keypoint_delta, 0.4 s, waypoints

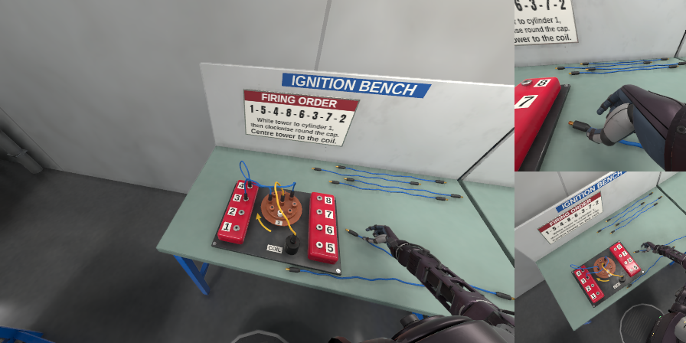R 414 699 352, -54 74 39, 58 0 81, 17, tips 13 19 104, 13 60 105, 5 37 63, -8 34 55, -18 33 49. Base. Camera 1568, 0 71 70, 100 0 0

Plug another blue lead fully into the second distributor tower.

R483521518505500505491500487t501510498i501491498m500500499r500500499l500500499 B500500500
